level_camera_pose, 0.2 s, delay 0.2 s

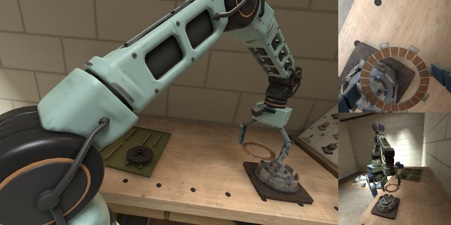R 367 322 503, -1 100 0, -64 0 77, 129. Base. Camera 1320, 3 36 93, 100 -8 0
R592580376499600500436500577129 B500500500

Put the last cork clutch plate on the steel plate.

R610587369500600500436500577121
